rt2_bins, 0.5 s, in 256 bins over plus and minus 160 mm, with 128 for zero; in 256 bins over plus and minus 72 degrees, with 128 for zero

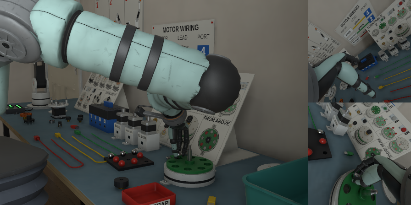R 522 -202 56, 0 0 -100, 99 16 0, 12, tips 13 26 105, 20 51 106, 5 51 106. L 479 292 365, -1 0 -100, -100 0 1, 81, tips 13 10 103, 18 -89 104, 3 -90 105. Base. Camera -203 -724 339, 76 64 -16, 64 -76 0

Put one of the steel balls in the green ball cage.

0 128 128 127 128 128 128 255 128 128 128 128 128 128 128 128 128 128 128 128 128 128 128 0 128 128 128 128 128 128 128 128 128 128 128 128
